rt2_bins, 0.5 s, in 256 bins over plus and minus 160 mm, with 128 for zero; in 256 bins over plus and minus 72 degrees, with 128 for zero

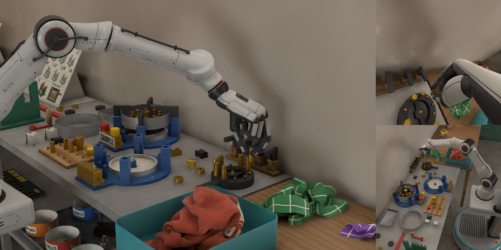R 757 -381 911, 5 -4 -100, 57 -82 6, 3, tips 21 53 176, 34 79 179, 9 77 177, -14 61 79, -31 60 72. Base. Camera -455 -1437 1513, 64 70 -31, 74 -68 -1

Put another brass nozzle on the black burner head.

0 126 130 118 128 124 128 255 128 128 128 128 128 128 128 128 128 128 128 128 128 128 128 128 128 128
